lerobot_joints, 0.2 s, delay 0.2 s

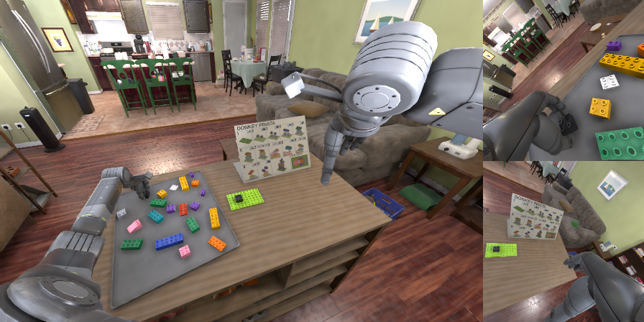R joints 114 18 -83 102 -101 96 -98, 437 7 427, 0 0 -100, 100 0 0, 96, tips 15 -12 123, 21 106 124, 4 106 125, -13 107 122, -28 104 102. L joints 18 49 15 52 38 -53 0, 419 719 28, 0 0 -100, -80 -60 1, 36, tips 15 -20 124, 24 -71 126, 6 -71 125, -10 -40 66, -21 -39 59. Torso joints 373. Base. Camera 72 41 661, 73 35 -59, 43 -90 0
{"right_j1.pos": 114.3, "right_j2.pos": 18.3, "right_j3.pos": -82.8, "right_j4.pos": 101.9, "right_j5.pos": -101.3, "right_j6.pos": 95.5, "right_j7.pos": -97.6, "right_grip.pos": 100, "right_thumb_x.pos": 14.9, "right_thumb_y.pos": -12.0, "right_thumb_z.pos": 123.1, "right_index_x.pos": 21.1, "right_index_y.pos": 105.6, "right_index_z.pos": 124.2, "right_middle_x.pos": 3.9, "right_middle_y.pos": 106.3, "right_middle_z.pos": 125.3, "right_ring_x.pos": -12.6, "right_ring_y.pos": 106.7, "right_ring_z.pos": 121.6, "right_little_x.pos": -28.2, "right_little_y.pos": 104.3, "right_little_z.pos": 102.2, "left_j1.pos": 17.8, "left_j2.pos": 49.4, "left_j3.pos": 15.3, "left_j4.pos": 52.0, "left_j5.pos": 38.4, "left_j6.pos": -53.2, "left_j7.pos": -0.4, "left_grip.pos": 37, "left_thumb_x.pos": 15.0, "left_thumb_y.pos": -20.2, "left_thumb_z.pos": 124.5, "left_index_x.pos": 24.1, "left_index_y.pos": -71.0, "left_index_z.pos": 125.8, "left_middle_x.pos": 6.5, "left_middle_y.pos": -71.2, "left_middle_z.pos": 125.2, "left_ring_x.pos": -9.8, "left_ring_y.pos": -39.8, "left_ring_z.pos": 65.7, "left_little_x.pos": -21.1, "left_little_y.pos": -39.0, "left_little_z.pos": 59.5, "t1.pos": 373.4, "forward.pos": 0.0, "left.pos": 0.0, "turn_left.pos": 0.0}

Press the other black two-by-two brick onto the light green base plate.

{"right_j1.pos": 114.3, "right_j2.pos": 18.2, "right_j3.pos": -82.8, "right_j4.pos": 101.9, "right_j5.pos": -101.3, "right_j6.pos": 95.6, "right_j7.pos": -97.6, "right_grip.pos": 100, "right_thumb_x.pos": 14.9, "right_thumb_y.pos": -12.0, "right_thumb_z.pos": 123.1, "right_index_x.pos": 21.1, "right_index_y.pos": 105.6, "right_index_z.pos": 124.3, "right_middle_x.pos": 3.9, "right_middle_y.pos": 106.3, "right_middle_z.pos": 125.3, "right_ring_x.pos": -12.6, "right_ring_y.pos": 106.7, "right_ring_z.pos": 121.6, "right_little_x.pos": -28.2, "right_little_y.pos": 104.3, "right_little_z.pos": 102.2, "left_j1.pos": 17.7, "left_j2.pos": 49.7, "left_j3.pos": 15.5, "left_j4.pos": 52.7, "left_j5.pos": 38.3, "left_j6.pos": -53.9, "left_j7.pos": 0.0, "left_grip.pos": 14, "left_thumb_x.pos": 15.0, "left_thumb_y.pos": -24.5, "left_thumb_z.pos": 124.0, "left_index_x.pos": 23.7, "left_index_y.pos": -62.9, "left_index_z.pos": 125.4, "left_middle_x.pos": 6.5, "left_middle_y.pos": -63.3, "left_middle_z.pos": 125.3, "left_ring_x.pos": -9.9, "left_ring_y.pos": -39.9, "left_ring_z.pos": 65.8, "left_little_x.pos": -21.2, "left_little_y.pos": -39.4, "left_little_z.pos": 59.1, "t1.pos": 373.4, "forward.pos": -0.1, "left.pos": 0.2, "turn_left.pos": 0.0}
